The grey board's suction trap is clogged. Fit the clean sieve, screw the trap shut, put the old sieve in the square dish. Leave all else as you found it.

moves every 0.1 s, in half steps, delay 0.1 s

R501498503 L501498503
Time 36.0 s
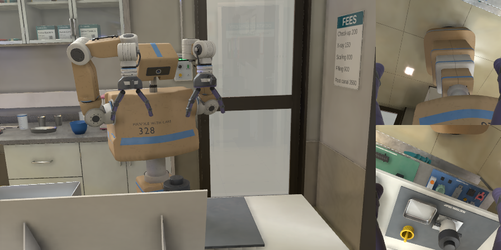C511 R447549562500600500593500536126t500426646i500574647e397487589 L517549564500600500407500464126t500575646i500426647e518495626

R501494503 L501494503
R498486504e504494491 L500486504e507484505
R498474504e504482486 L500474504e512468512
R500464504e504468491 L500464504e513456510
R501456503e506458501 L500454504e507456505
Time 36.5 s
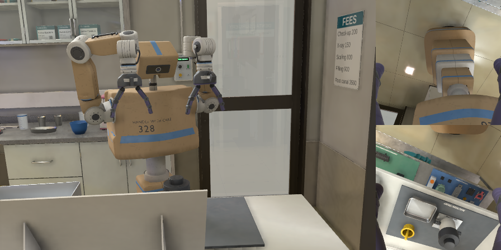C511 R447544562500600500593500536126t500426646i500574647e397484588 L517544564500600500407501464126t500575646i500426647e519489628

R501446503e511454509 L500444504e496458498
R501444503e513454510 L501444503e492462494
R500444504e510452507 L499448502e492462492
R501448503e507454503 L498450504e494460493
R501452503e504454500 L498450504500500500500e495458496
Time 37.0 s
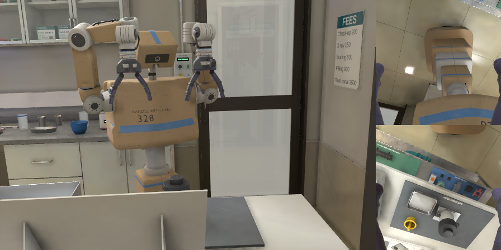C511 R447531562500600500593500536126t500426646i500574647e399471590 L517532565500600500407500463126t500575646i500426647e518478628

R499452502e503454499 L498448504498500499500e494456498
R498454504e503458499 L499450506e496458498
R501452503e504456502 L499448506e497456501
R501452503e504456500 L499448506e498456499
R501452503e503456497 L500448504e498456499
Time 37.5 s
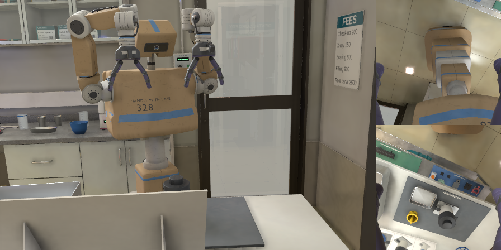C511 R447519562500600500593500536126t500426646i500574647e399459590 L517519565500600499407500463126t500575646i500426647e518466629

R501450503e503456499 L500448504e498456499
R501450503e504454500 L500446504498500499500e498454499
R500452504e504456500 L500448504e498456499
R500452504e504456500 L500448504e500456500
R499452502e504456500 L500450504e500456500
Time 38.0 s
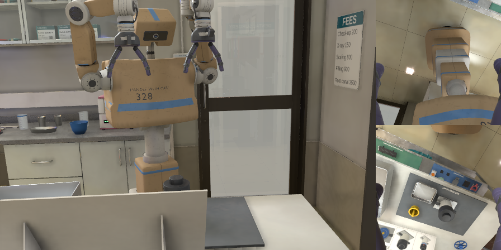C511 R447506562500600500593500536126t500426646i500574647e399447590 L517504565500600498407500464126t500575646i500426647e517453630

R501452503e503456497 L500450504e499456497
R500460504e498460490 L500458504e497462492
R500470504e495464487 L500468504e501464492
R499482502e496478489 L498480504e502478494
Le500494496
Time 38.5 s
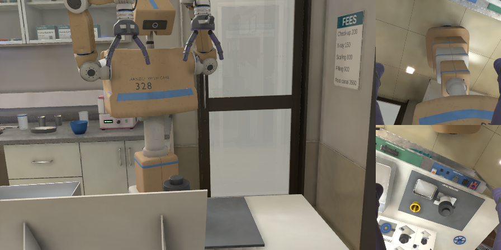C511 R447499562500600500593500536126t500426646i500574647e398437589 L517497566500600498407500464126t500575646i500426647e518443629

hold
R500496504
hold
hold
B501500503
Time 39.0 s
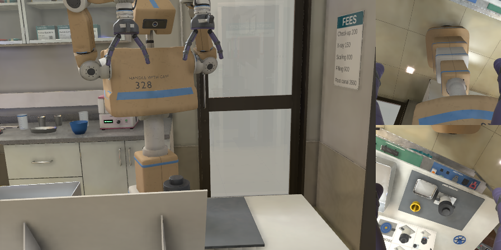C511 R447499562500600500593500536126t500426646i500574647e398437589 L517496566500600498407500463126t500575646i500426647e517443629

B506500513
B513499528
B520499545
B526499558
L504498502 B530499567
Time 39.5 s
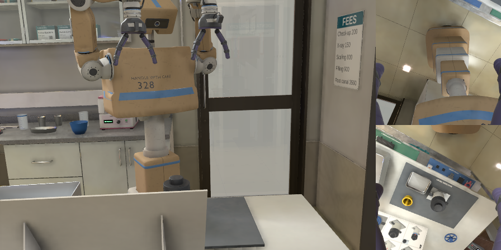C511 R460499554500600500588500547126t500426646i500574647e409437575 L528497566501600498412500453126t500575646i500426647e522444629

B532499571
B532499571
B530499566
B525499557
B519499543
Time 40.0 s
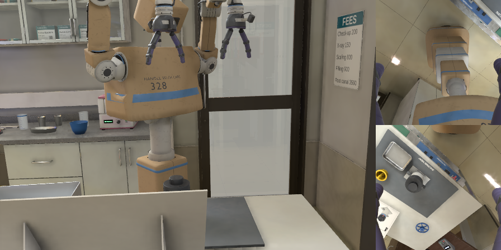C511 R490499542499600500574501567126t500426646i500574647e433437551 L554497571501600498426500432126t500575646i500426647e530443631

B511500524
hold
hold
hold
hold
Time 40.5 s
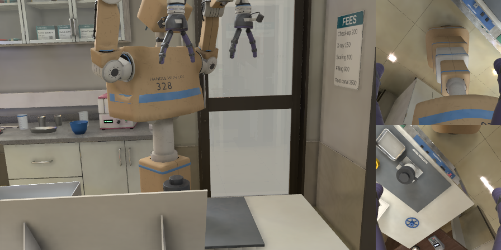C511 R493498542500600499572500570126t500426646i500574647e438437548 L556496573501600498428500430126t500575646i500426647e532443632

hold
hold
hold
hold
E499500
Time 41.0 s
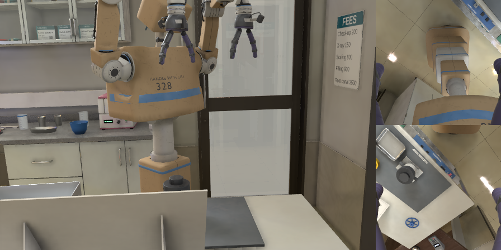C511 R493499542500600500572500569126t500426646i500574647e438437548 L556496572501600498428500430126t500575646i500426647e532443631

E485503
E457508
E421515
E389521
E370524
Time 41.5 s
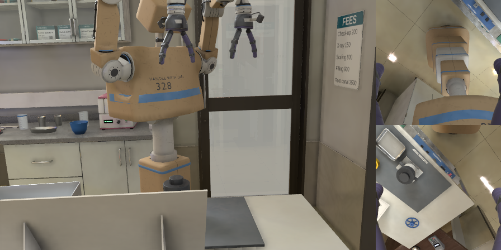C511 R493499542500600500572500569126t500426646i500574647e438437548 L556497572501600498428500430126t500575646i500426647e532443631

E366525
E379522
E408517
E445510
hold
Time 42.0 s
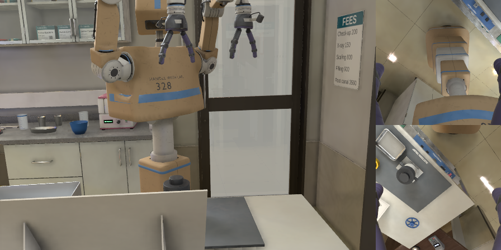C511 R493499542500600500572500569126t500426646i500574647e438437548 L556496572501600498428500430126t500575646i500426647e532443631

hold
hold
hold
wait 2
R498514492500520500500t500508500i500492500e499506486
R497534478500542500500t500512500i500488500e492510470
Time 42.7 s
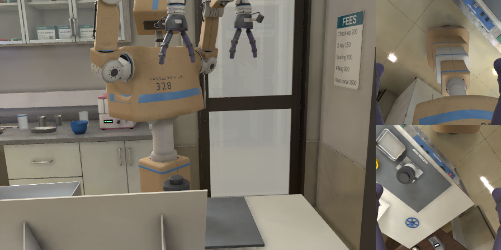C511 R493500541500600500575501566126t500428646i500572647e438437547 L556496572501600498428500430126t500575646i500426647e532443631

R496554464500550500500t500511500i500489500e488516459
R496568454500550500500t500508499i500490499e489524446
R495584444500552500500t500506500i500489500e496536432
R495592440500552498500t500505500i500489500e500546426
R493594438500552498500t500506500i500488500
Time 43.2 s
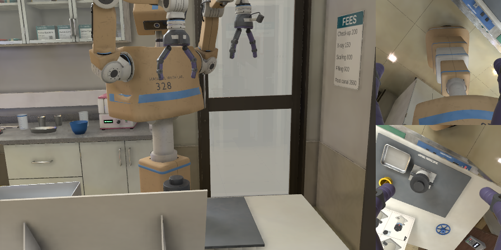C511 R492519528499600500597501526094t500443646i500553647e436445532 L556496572501600498428500430126t500575646i500426647e532443631

R493592438498552498500t500507500i500489500
R493594436498552500500t500508500i500496500
R495592438498552500500t500508500i500495500
R495594438498552500500t500508500
R495594438498552498500t500498500
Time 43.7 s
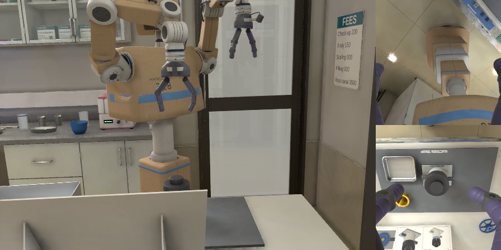C511 R491544511499600501598501480071t500454646i500542647e438460517 L556496572501600498428500430126t500575646i500426647e532443631

R493594438498550498500t500506500i500484498
R493594440498552498500t500502500i500499500
R493590446498552500500t500504500i500503500e512574463
R496584454498552500500e512572469
R498572462498552500500e511566475
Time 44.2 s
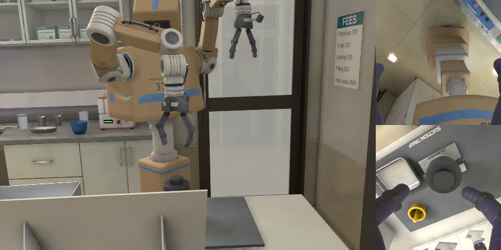C511 R490568496499600501579501439065t500458646i500540647e440477507 L556496572501600498428500430126t500575646i500426647e532443632

R499560472496552500500e507564480
R499546484496552498500e505552486
R498536492498548498500
R498516498498530498500
R500504502
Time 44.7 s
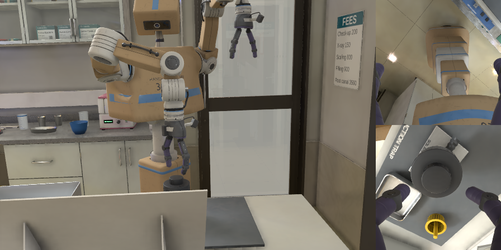C511 R489580491500600500548500412066t500458646i500541646e441488504 L556496572501600498428500430126t500575646i500426647e532443632

hold
R500496504500500500500
L500500504
R500498504t500505500i500495500
R500508508
R499518510500498500500t500505500i500495500
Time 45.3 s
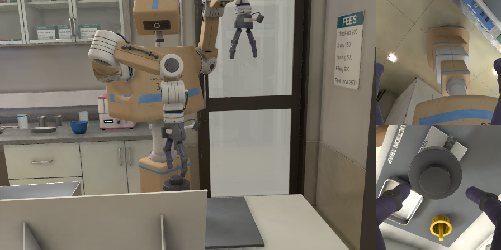C511 R489580491500600500547500412062t500460646i500539647e441489503 L556497572501600498428500430126t500575646i500426647e532443631

R499524510t500505500i500495500
R498526508500498500500t500505500i500495500
R500522506500498500500t500505500i500495500
R500516504t500506500i500495500e506524498
R500506502498498500500t500506500i500495500
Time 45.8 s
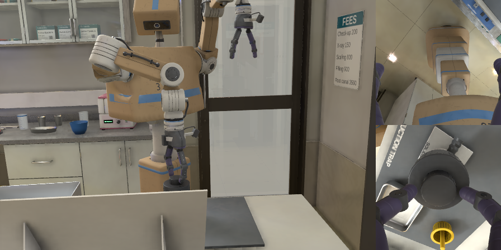C511 R489587493500600500549500413047t500468646i500532647e442493503 L556497572501600498428500430126t500575646i500426647e532443632

Rt500506500i500495500
Rt500501500i500495500
Rt500503499i500498500
Rt500512497i500486496
R498498504t500521493i500473490
Rt500527490i500465485
hold
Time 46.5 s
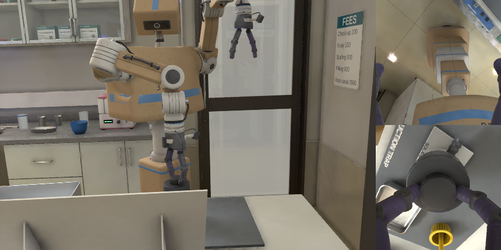C511 R489588493500600500549500413037t500473646i500527646e441494503 L556497572501600498428500430126t500575646i500426647e532443631

hold
R498500502500496500500
R500504502500490500500i500465485
R498504502500472500500
R498504502500454500500
R498504502500430500500
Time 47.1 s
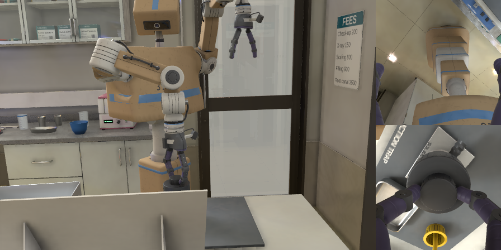C511 R489588493500600500568500426036t500473646i500526646e441494503 L556497572501600498428500430126t500575646i500426647e532443631

R500502504500408500500
R500500504500392500500
R500500504500384500500
R500500504500380500500e504506500
R500500504500380500500
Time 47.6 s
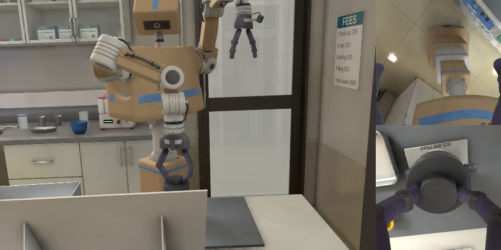C511 R489588493500600500600500501036t500474646i500526646e442492503 L556497572501600498428500430126t500575646i500426647e532443631

R500500504500380500500
R500500504500382500500e506498502
R500498504500382498500e502504500
R500498504500382498500
R500498504500384500500e504506500
